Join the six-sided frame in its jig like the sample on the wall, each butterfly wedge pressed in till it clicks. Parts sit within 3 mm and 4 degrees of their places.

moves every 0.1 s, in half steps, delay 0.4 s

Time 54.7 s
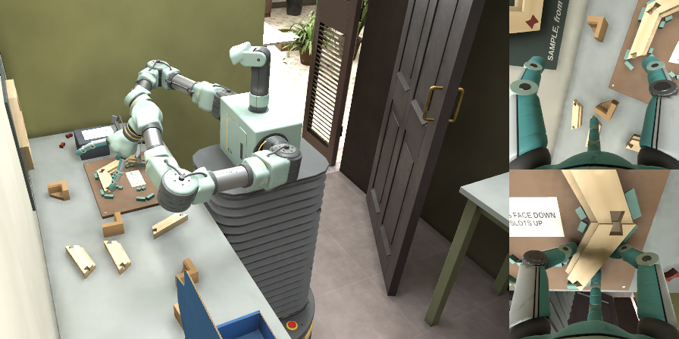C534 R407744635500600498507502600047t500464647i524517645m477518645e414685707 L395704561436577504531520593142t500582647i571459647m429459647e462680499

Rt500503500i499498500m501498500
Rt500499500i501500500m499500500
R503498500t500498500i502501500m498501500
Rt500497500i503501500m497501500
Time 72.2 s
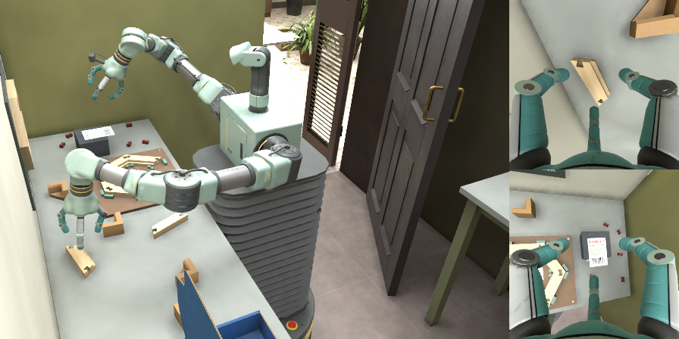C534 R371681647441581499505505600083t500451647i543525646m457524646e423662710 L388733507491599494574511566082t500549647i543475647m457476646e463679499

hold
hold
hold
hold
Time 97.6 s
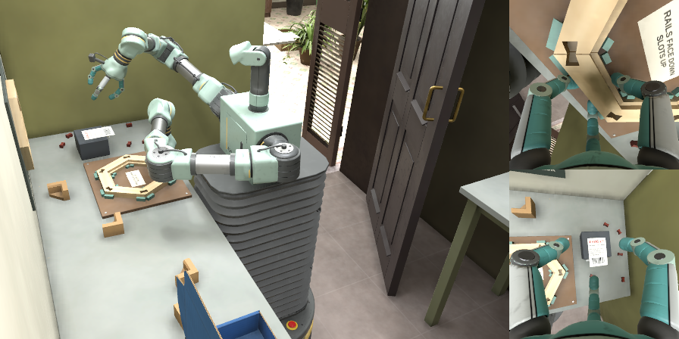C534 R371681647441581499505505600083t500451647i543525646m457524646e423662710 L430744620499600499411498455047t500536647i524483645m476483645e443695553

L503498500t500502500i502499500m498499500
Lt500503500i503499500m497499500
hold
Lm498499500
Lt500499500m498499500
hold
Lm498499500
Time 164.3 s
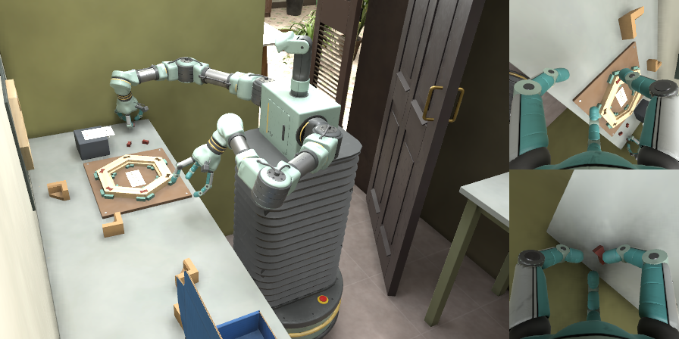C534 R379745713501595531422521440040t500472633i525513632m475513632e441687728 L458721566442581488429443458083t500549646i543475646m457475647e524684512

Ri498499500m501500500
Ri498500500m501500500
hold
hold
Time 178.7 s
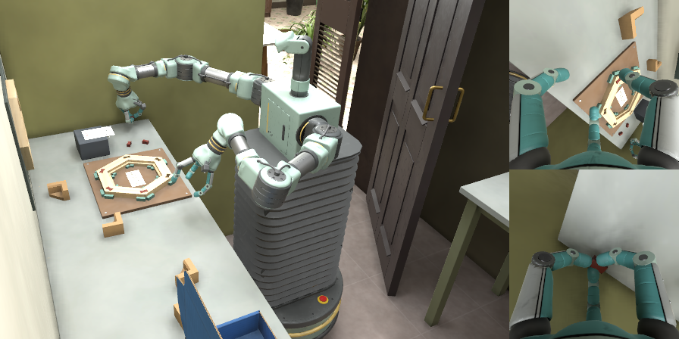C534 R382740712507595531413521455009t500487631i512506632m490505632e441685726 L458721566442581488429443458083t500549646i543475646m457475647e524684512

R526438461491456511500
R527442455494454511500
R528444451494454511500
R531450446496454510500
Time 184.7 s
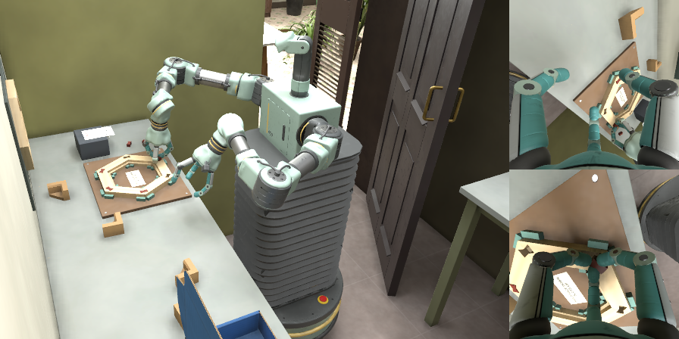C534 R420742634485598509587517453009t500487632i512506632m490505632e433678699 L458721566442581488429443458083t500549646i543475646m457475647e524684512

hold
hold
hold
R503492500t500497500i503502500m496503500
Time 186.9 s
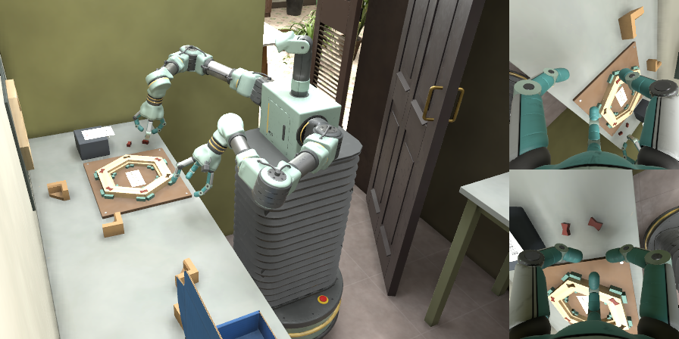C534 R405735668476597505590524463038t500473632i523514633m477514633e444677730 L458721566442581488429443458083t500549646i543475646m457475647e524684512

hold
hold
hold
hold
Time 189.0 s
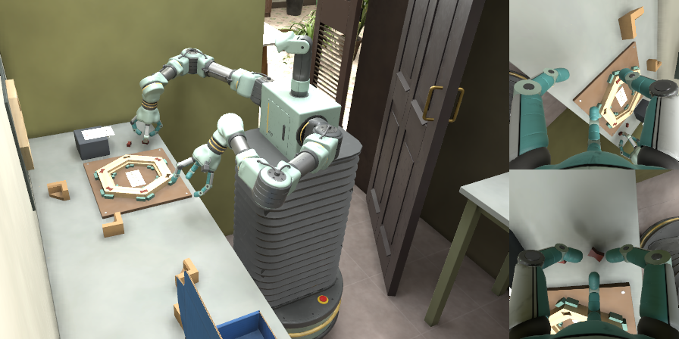C534 R401743676480598507592521467036t500474632i522513633m477513633e446681734 L458721566442581488429443458083t500549646i543475646m457475647e524684512

Rt500503500i495497500m505498500
Rt500504500i495497500m504498500
Rt500504500i495497500m504498500
Rt500504500i495497500m504497500
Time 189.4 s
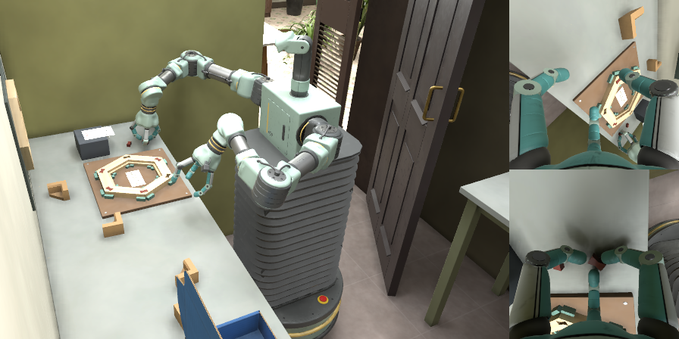C534 R400749676481598506593520470024t500480632i517510633m482510633e445684734 L458721566442581488429443458083t500549646i543475646m457475647e524684512

R503494500t500504500i499500499m501500500
R503492500t500504500
R503486500t500501499i496498497m503499498
R503480500t500501498i493496496m506496496
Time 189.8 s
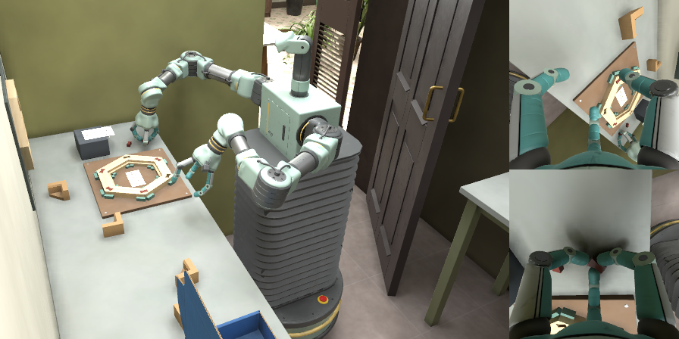C534 R400750677481598506593520469013t500484632i511506633m487508633e445684734 L458721566442581488429443458083t500549646i543475646m457475647e524684512

R503470500t500503496i491495494m509495494
R504464499i492496495m508496495
R503466497t500503498
R503474497
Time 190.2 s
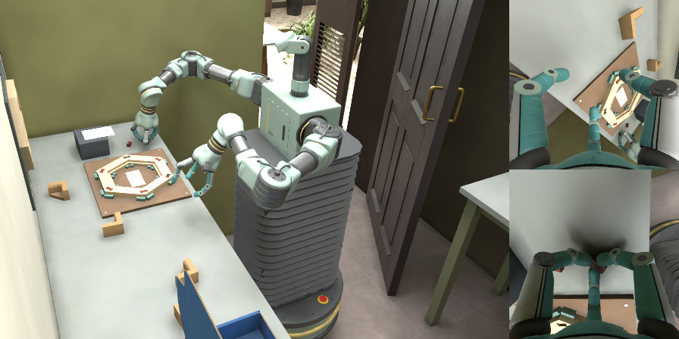C534 R400749677481598506593520469011t500487633i511506633m487508633e445684735 L458721566442581488429443458083t500549646i543475646m457475647e524684512

R501484499m508498495
hold
hold
hold
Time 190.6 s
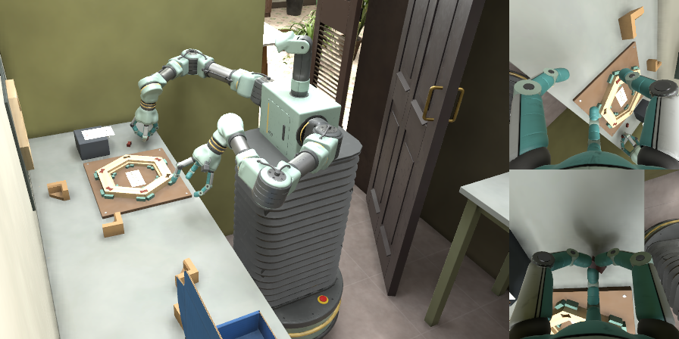C534 R400744677481598506593520469008t500487631i510504632m488505632e446682735 L458721566442581488429443458083t500549646i543475646m457475647e524684512

R503486494
R502476487501496501500t500502499e493480484
R497462470500486503500e491476479
R493454455498476507500
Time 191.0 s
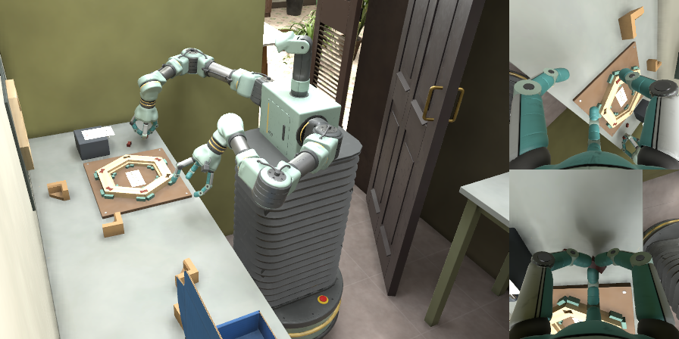C534 R400742676481598506593520469009t500487631i510504632m488505632e446681734 L458721566442581488429443458083t500549646i543475646m457475647e524684512

R489450439498468510500
R486452430497462511500
R485460423497460511500m509499495
R484472419498458510500i491497494
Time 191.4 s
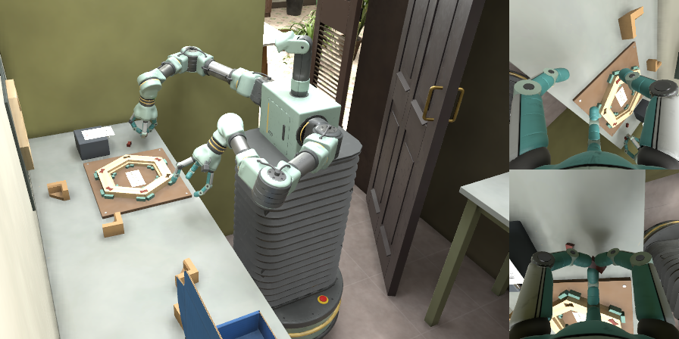C534 R399738674480598505594521474009t500487631i510504632m488505632e445678733 L458721566442581488429443458083t500549646i543475646m457475647e524684512

R484486416501458504500
R482496415504460496500
R482506415506460489500
R482514417506462486500
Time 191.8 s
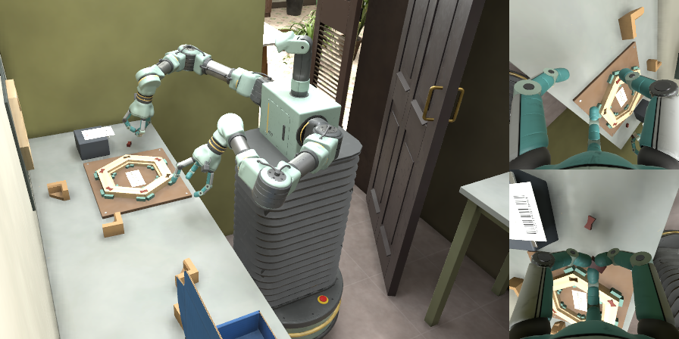C534 R396731661473596498596527495009t500487631i510504632m488505632e443675727 L458721566442581488429443458083t500549646i543475646m457475647e524684512

R484524425506464486500t500502500
R486528433503468489500
R493530455502478493500
R496526476t500502499
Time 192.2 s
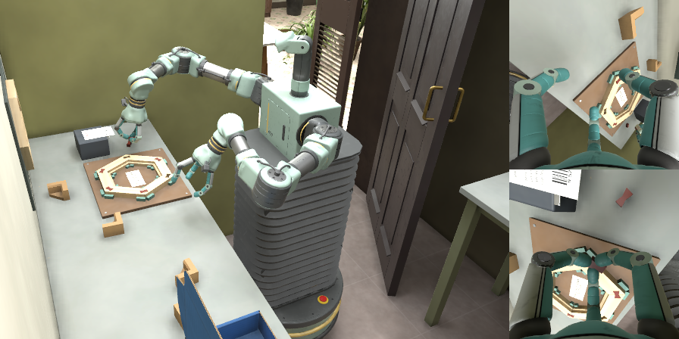C534 R393731646477597494595524520009t500487631i510504632m488505632e438673715 L458721566442581488429443458083t500549646i543475646m457475647e524684512

R500518492
hold
hold
hold
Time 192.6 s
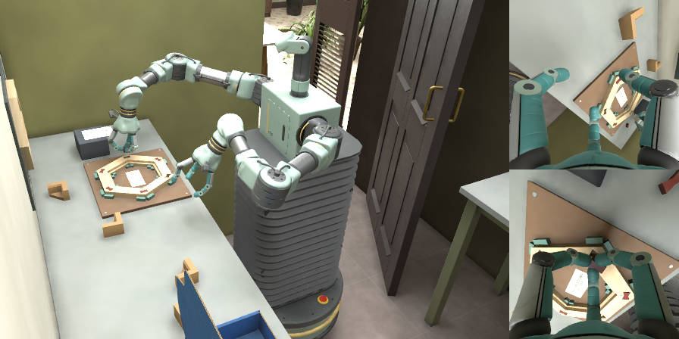C534 R391736635485599493591517537009t500487632i510504632m488506632e434675702 L458721566442581488429443458083t500549646i543475646m457475647e524684512

hold
hold
hold
R503498503
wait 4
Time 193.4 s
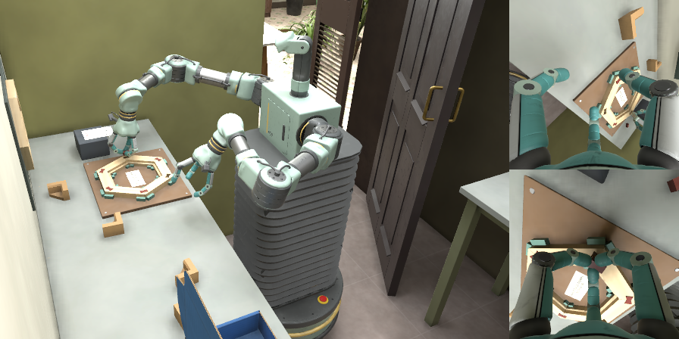C534 R390738634485599493591517537009t500487632i510504632m488506632e434677701 L458721566442581488429443458083t500549646i543475646m457475647e524684512

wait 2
R503504500503500500500
R501510499506498500500
R501514499i490496493
R501512499
R501510501
R501508501
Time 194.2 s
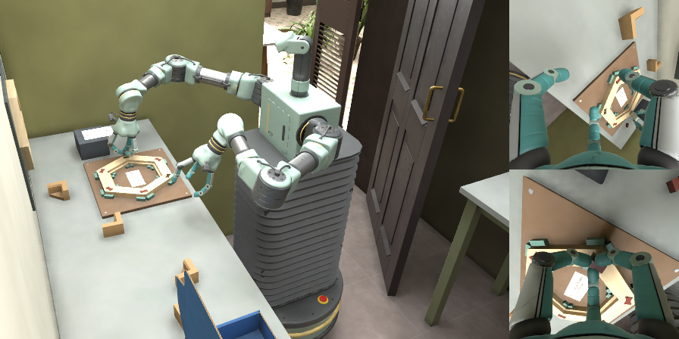C534 R390739635485599494591517537009t500487632i510504632m488506632e434677701 L458721566442581488429443458083t500549646i543475646m457475647e524684512

Rt500501500
R503500500
hold
Rm509499495
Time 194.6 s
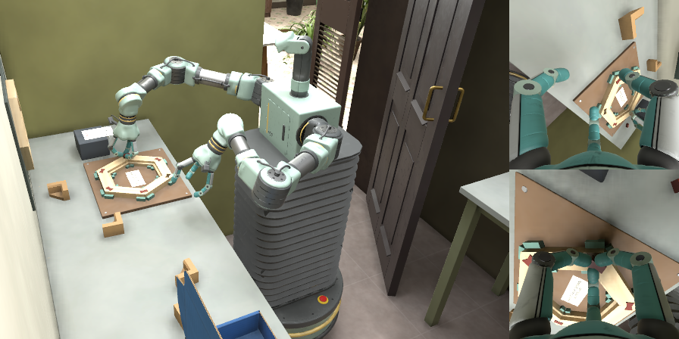C534 R390742635485599495591516538009t500487632i510504632m488506632e433678699 L458721566442581488429443458083t500549646i543475646m457475647e524684512

hold
Ri493497495m507499496
Rt500501500i497499499m503500499
Rt500499500i501500500m499500500
Rt500498500i502501500m498501500
Rt500496500i503502500m497502500
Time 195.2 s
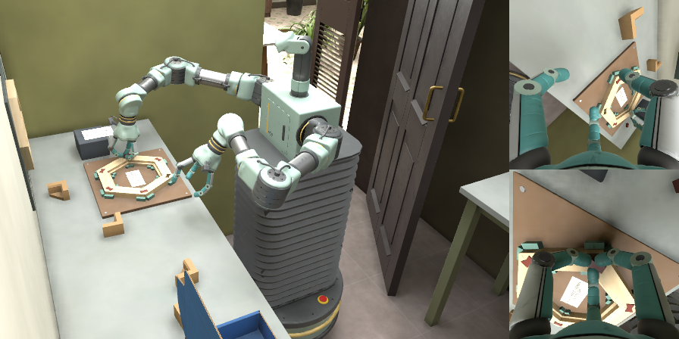C534 R390742635485599495591516538009t500487632i510504632m488506632e433678699 L458721566442581488429443458083t500549646i543475646m457475647e524684512

Rt500496500i504503500m496503500
Ri503502500
Rt500499500m496502501
hold
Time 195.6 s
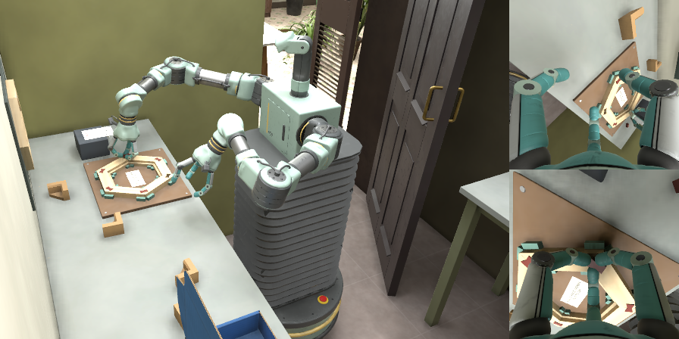C534 R390742635485599495591516538011t500486632i511504633m487506632e433678699 L458721566442581488429443458083t500549646i543475646m457475647e524684512

hold
R503492500t500493500i508505500m491506501
R503486500t500491500i509506500m489508500
R503478500i508506500m489508500
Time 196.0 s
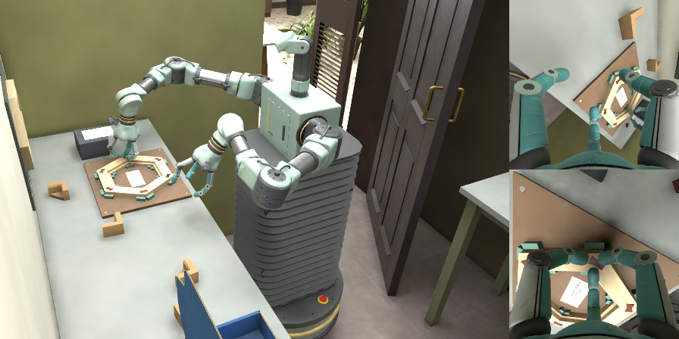C534 R390742635485599495591516538019t500482632i514507633m483508632e433678699 L458721566442581488429443458083t500549646i543475646m457475647e524684512

R501472501m498502500
R501460507500496500500m502499500
R500452517501488499500
R499454531500474497500
R498464541500462497500
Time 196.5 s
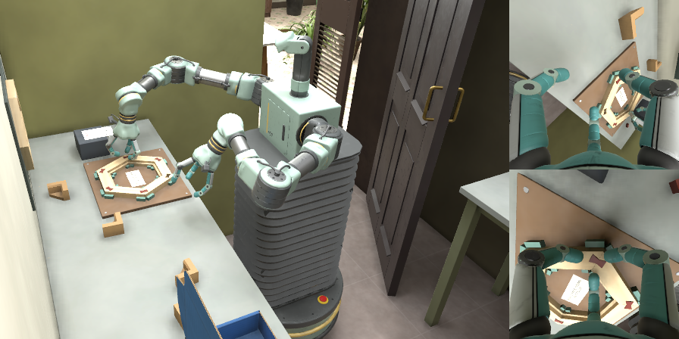C534 R390740635485599495591516538039t500474632i522512633m473515632e433677699 L458721566442581488429443458083t500549646i543475646m457475647e524684512

R497476549500456497500
R496482551500454497500
R497486552500452497500
R496488551499452499500
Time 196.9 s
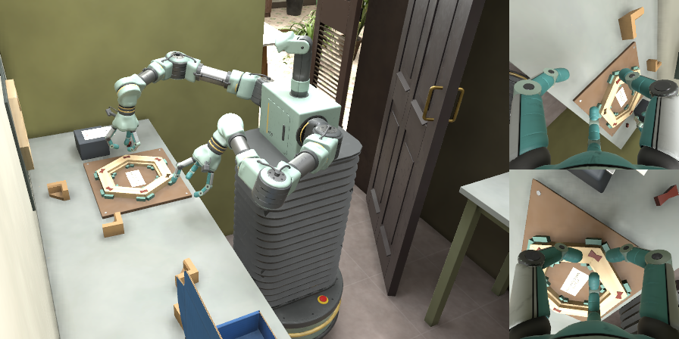C534 R390732639487599494586515550038t500473632i523513633m476514632e435673703 L458721566442581488429443458083t500549646i543475646m457475647e524684512

R497492552497452500500
R497498552497454500500
R497504552497452500500
R496508551497452500500
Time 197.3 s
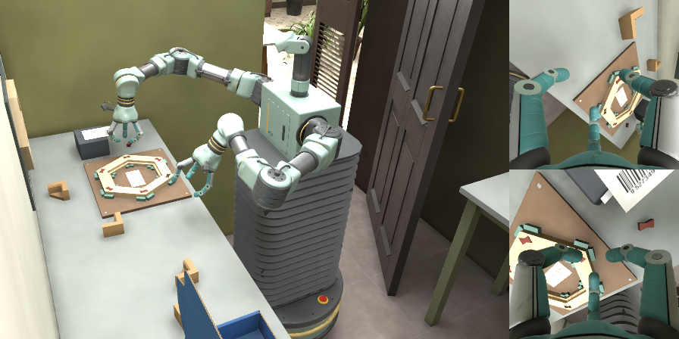C534 R389730647490599491571514569038t500473632i523513633m476514632e436672709 L458721566442581488429443458083t500549646i543475646m457475647e524684512

R496516548497452500500
R496522545496454501500
R497528544496454501500
R498530541494454503500
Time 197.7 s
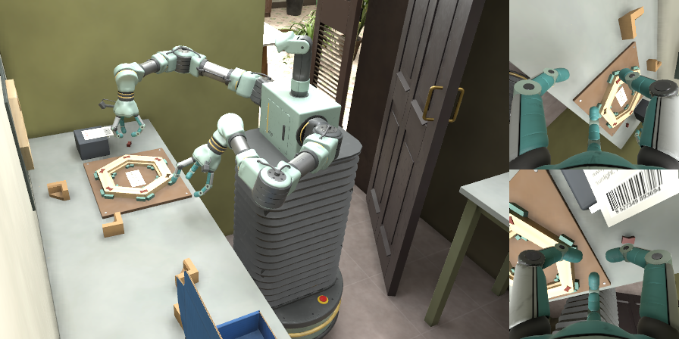C534 R388730656494599486548515587038t500473632i523513633m476514632e438673716 L458721566442581488429443458083t500549646i543475646m457475647e524684512

R498532538494454503500
R498532532494456503500
R501532527497466503500
R499528520499480501500
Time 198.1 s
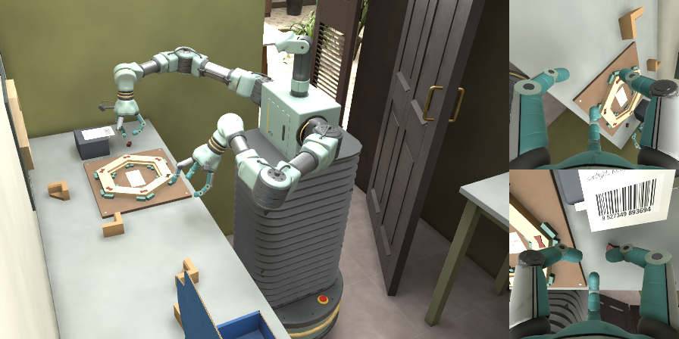C534 R387735664498598483521518596038t500473632i523513633m476514632e440676722 L458721566442581488429443458083t500549646i543475646m457475647e524684512

R503518511
R503508506500498500500
hold
hold
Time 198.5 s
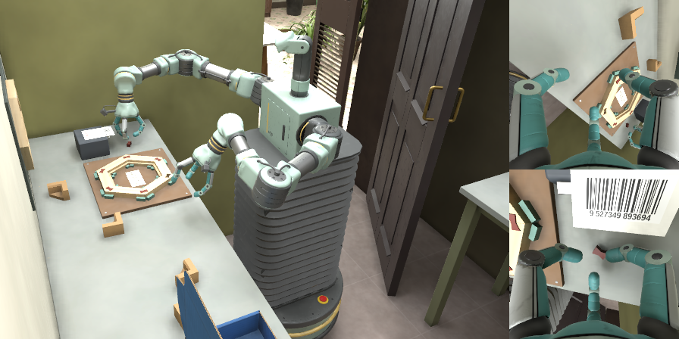C534 R386741670501598479497521598038t500473632i523513633m476514632e441679725 L458721566442581488429443458083t500549646i543475646m457475647e524684512

hold
hold
R503496497
hold
hold
